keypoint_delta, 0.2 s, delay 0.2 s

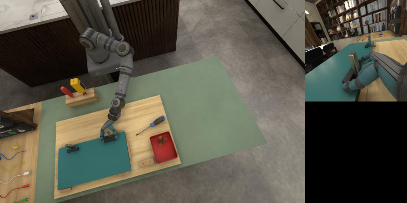R -323 870 175, 21 51 -83, -96 -3 -27, 44, tips 14 0 104, 13 77 105, 5 36 63. Base. Camera 1774, -7 90 42, 100 8 0

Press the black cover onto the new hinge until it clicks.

R499500500483499495515501504t500525499i501481500m500500497 B500500500
